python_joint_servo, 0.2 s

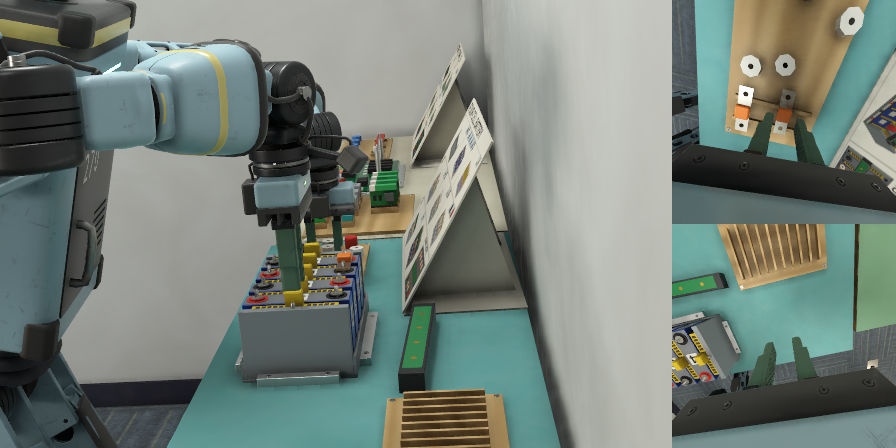R joints 124 70 -110 124 93 -85 -121, 376 -330 208, 0 -2 -100, -10 -99 2, 24. L joints 94 52 -102 114 -106 74 -28, 402 242 56, 0 0 -100, 100 -6 0, 30. Torso joints 485. Base. Camera 440 -1474 572, -1 97 -26, 100 -1 -9
right.servo_j([2.167, 1.216, -1.919, 2.171, 1.630, -1.489, -2.107])
right.gripper.move(0.024)
left.servo_j([1.634, 0.906, -1.774, 1.994, -1.843, 1.299, -0.496])
left.gripper.move(0.030)
torso.move(0.485)
base.move(0.000, 0.000, 0.000)

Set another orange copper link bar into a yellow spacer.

left.servo_j([1.602, 0.894, -1.784, 1.969, -1.872, 1.272, -0.498])
